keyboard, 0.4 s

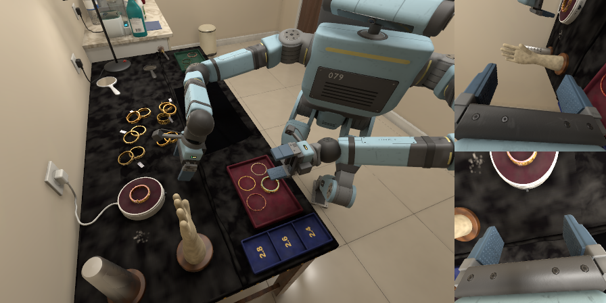R -148 561 455, -41 90 -13, -28 0 96, 94. L 136 505 408, -96 5 -28, 3 100 8, 94. Camera 709, 0 74 67, 100 0 0

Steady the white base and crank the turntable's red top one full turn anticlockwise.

R> d2 r2 w1 q1
